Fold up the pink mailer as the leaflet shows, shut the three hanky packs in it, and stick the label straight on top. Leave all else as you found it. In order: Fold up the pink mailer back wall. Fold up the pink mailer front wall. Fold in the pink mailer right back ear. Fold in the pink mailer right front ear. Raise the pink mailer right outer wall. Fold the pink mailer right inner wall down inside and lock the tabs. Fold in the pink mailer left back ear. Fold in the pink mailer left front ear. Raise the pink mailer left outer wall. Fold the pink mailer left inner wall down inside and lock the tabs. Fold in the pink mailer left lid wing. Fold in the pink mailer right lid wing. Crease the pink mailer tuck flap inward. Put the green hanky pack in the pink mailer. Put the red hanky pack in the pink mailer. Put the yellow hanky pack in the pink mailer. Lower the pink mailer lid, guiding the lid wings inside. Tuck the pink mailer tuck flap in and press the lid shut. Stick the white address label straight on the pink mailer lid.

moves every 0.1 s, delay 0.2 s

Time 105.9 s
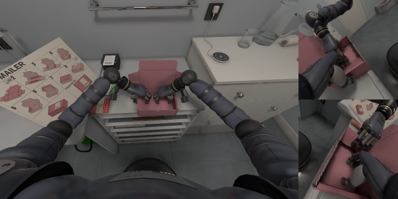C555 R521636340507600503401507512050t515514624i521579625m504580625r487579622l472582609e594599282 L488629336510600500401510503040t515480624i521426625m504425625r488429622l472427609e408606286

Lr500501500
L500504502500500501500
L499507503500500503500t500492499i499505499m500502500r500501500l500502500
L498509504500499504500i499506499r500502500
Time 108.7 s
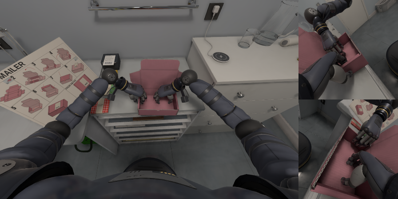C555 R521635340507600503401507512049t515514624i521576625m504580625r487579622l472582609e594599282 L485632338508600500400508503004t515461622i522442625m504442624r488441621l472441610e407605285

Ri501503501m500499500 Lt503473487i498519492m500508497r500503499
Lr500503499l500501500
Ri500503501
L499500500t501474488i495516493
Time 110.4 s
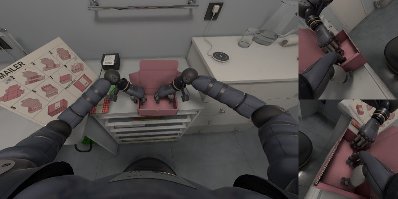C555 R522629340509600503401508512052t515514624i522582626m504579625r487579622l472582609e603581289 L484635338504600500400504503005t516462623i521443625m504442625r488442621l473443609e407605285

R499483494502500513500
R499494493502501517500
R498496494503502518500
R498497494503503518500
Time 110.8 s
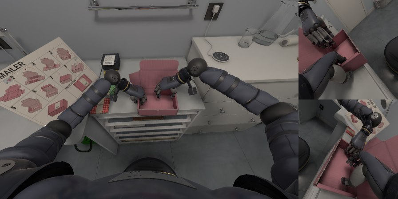C555 R521617337496600505401496512050t515514624i521580626m504579625r487579622l472582609e609581284 L484635338504600501400504503005t516462623i521443625m504442625r488442621l473443609e408605285

R498497494502504518500
R498496494501505518500
R498497494501505517500 Lt500492498
R497498493500506517500
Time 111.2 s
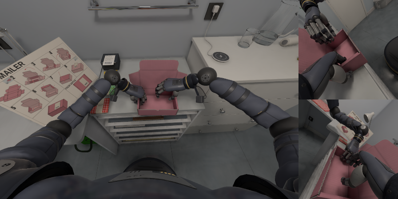C555 R519614334470595510407468516050t515514624i521579626m504579625r487579622l472582609e614586273 L484635338504600501400504503005t516462623i521443625m504442625r488442621l473443609e408605285

R497498493499507517500 Lm500502499
R497498494499508516500
R496498494499508516500
R495499493498509516500
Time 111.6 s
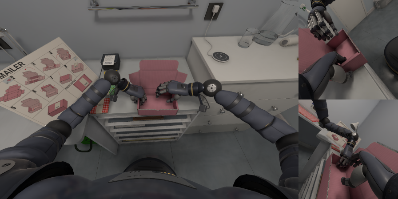C555 R517612331448584515420446525050t515514624i521579626m504579625r487579622l472582609e617592262 L484635338504600500400504503005t516462623i521443625m504442625r488442621l473443609e407605285

R496499493497510515500
R495499493496510514500
R494500494495510514500
R493500493495511514500
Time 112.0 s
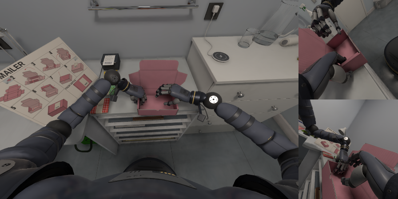C555 R515611328432570521439430537050t515514624i521579626m504579625r487579622l472582609e616598252 L484635338504600500400504503005t516462623i521443625m504442624r488442621l473443609e408605285

R493501493494512513500
R492501492493512511500
R490501492492512510500
R488502492491512508500
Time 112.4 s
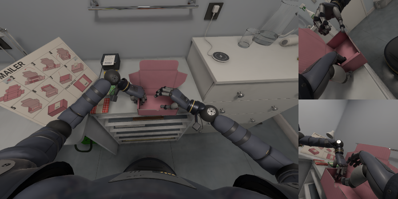C555 R511610324423557529464424554050t515514624i521579626m504579625r487579622l472582609e613604243 L484635338504600500400504503005t516462623i521443625m504442624r488442621l473443609e408605285

R487501491489512507500
R487502492488513503500
R486504493487513499500
R485506494487511494500
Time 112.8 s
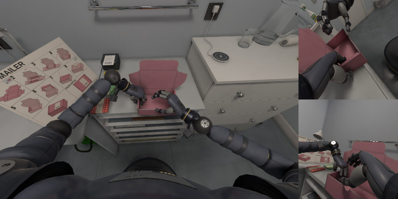C555 R506610320422553535482429568050t515514624i521579626m504579625r487579622l472582609e618597251 L484635338504600500400504503005t516462623i521443625m504442624r488442621l473443609e407605285

R484506495488509490500
R484506496489507487500
R484506497491505485500
R485505498493503483500e475498537
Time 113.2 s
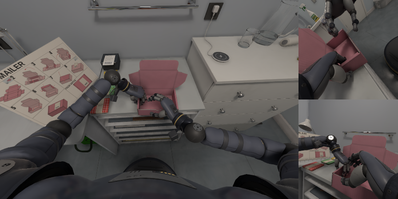C555 R500613318434566535488444582050t515514624i521579626m504579625r487579622l472582609e612596264 L484635338504600501400504503005t516462623i521443625m504442624r488442621l473443609e408605285

R486505499494503482500e472497537
R487504500495502482500
R488504501495502482500
R488505501496502482500
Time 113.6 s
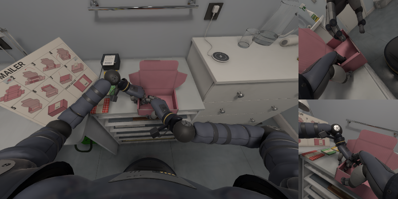C555 R494616316455584530480457588050t515514624i521579626m504579625r487579622l472582609e600596279 L484635338504600500400504503005t516462623i521443625m504442624r488442621l473443609e408605285

R488505501497501482500
R493502501498501488500
R498501501
R500500501500500499500
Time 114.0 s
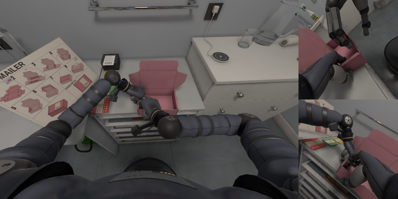C555 R490618316479594526472468591050t515514624i521579626m504579625r487579622l472582609e587596289 L484635338504600500400504503005t516462623i521443625m504442624r488442621l473443609e408605285

hold
hold
R498503502
R497507504
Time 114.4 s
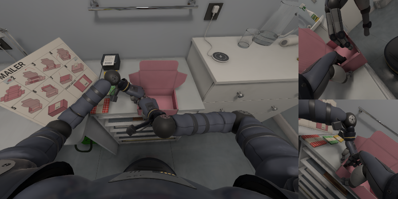C555 R490618316481595526471469591050t515514624i521579626m504579625r487579622l472582609e586596290 L484635338504600500400504503005t516462623i521443625m504442624r488442621l473443609e408605285

R497513504500499500500e501501499 Lt499492498i499505498l501501500
R499519502e503503496
R500522501e504506493
R501523501e503507492
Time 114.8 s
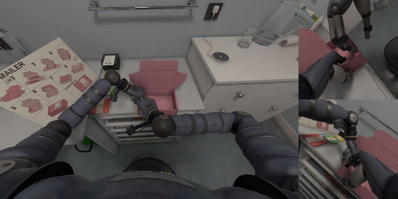C555 R489622317481595526471469590050t515514624i521579626m504579625r487579622l472582609e586597289 L484635338504600500400504503005t515462623i521443625m504442624r488442621l473443609e408605285

R501523502e502506494 L499508500
R502522503i499496500e500504497
R502520505495501497500i498493501
R502518505i498491501
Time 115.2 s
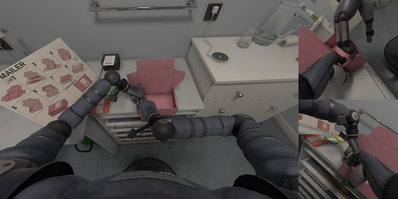C554 R489624317478593530471464589053t515514624i523585625m504579625r487579622l472582609e587599288 L484636339503600501400503503005t514463623i521443625m504442625r487442621l473443609e407606286

R503503505i497490501 Lt502491497i500504499l499500500
R503484505i497489501
R500481504i498489500e493489513
R499488501i500499500
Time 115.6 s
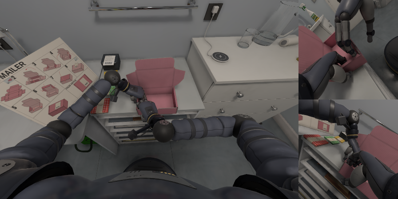C555 R490623317479594529471466590051t515514624i520580626m504579625r487579622l472582609e587597289 L484636338503600501400503503005t515462623i521443625m504442624r488442621l473443609e407605286

Ri501504500
L499507500
hold
hold
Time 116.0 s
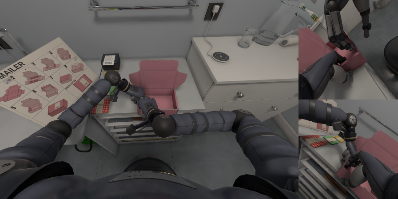C555 R490619316480595526471469590049t515514624i520577626m504579625r487579622l472582609e586595291 L484636338503600500400503503005t515462623i521442625m504442625r487442621l473443609e408605285

R500500502 Lt501492498i500505499l501502499
hold
R500501502
Lm500502499l499500500
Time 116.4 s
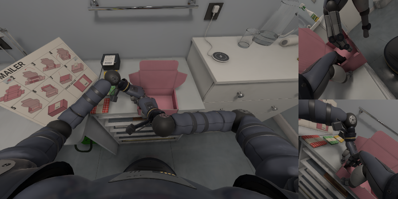C555 R490618317481595526471469591050t515514624i521579626m504579625r487579622l472582609e586595291 L484636338503600500400503503005t515462623i521442625m504442625r487442621l474443609e408605285

hold
hold
R514492501 L499501500t501489496i499507498m500503499l501501500
R530484501500499500500 L498496500t502478491i499513495m500506497r501503499
R540487502498493498500 L493496504500497500500t504470485i499518492m500509496r501504498l500502500
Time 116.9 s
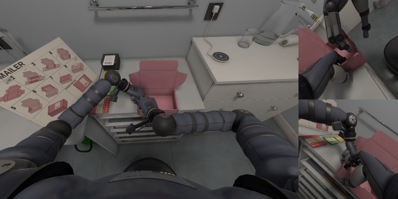C555 R490618317481595526471469591050t515514624i521579626m504579625r487579622l472582609e588594290 L484636338503600500400503503005t515462623i521442625m504442624r487442621l473443609e408605285

R543494503495487496500e556463483 L487498508500495500500
R545496504494485495500e557456477 L484500509500494500500t504470485i499519492m501509496
R542496504495486495500e549459473 L483500510500494500500r500502499l500502499
R525498502497491498500 L483500510500494500500
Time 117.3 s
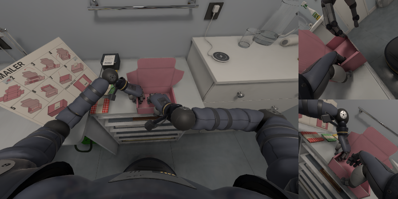C555 R508613318482596519458475587050t515514624i521579626m504579625r487579622l472582609e611580282 L480634340503600500400503498003t516461623i522442625m504443624r488443621l473444609e405604284

R508499500 L485500509500495500500t502470485i495519491
L490501506500497500500
hold
R500501500
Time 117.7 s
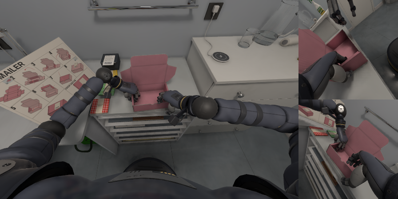C555 R517613318483598514448479583050t515514624i521579626m504579625r487579622l472582609e618574277 L474634344503600500401503490003t516461623i521442626m505443624r488443621l473445609e402603283

hold
hold
hold
L500500499
